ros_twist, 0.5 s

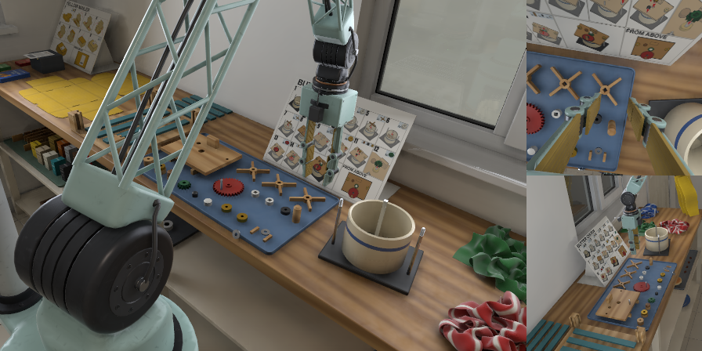R 728 106 120, -1 -2 -100, 1 -100 2, 55. Base. Camera -148 -395 716, 67 53 -53, 65 -76 7

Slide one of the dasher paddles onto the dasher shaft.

twist: {linear: {x: 0.011, y: 0.040, z: -0.089}, angular: {x: 0.00, y: 0.00, z: -0.03}}
gripper: {position: 0.055}
cmd_vel: {linear: {x: 0.000, y: 0.000}, angular: {z: 0.000}}
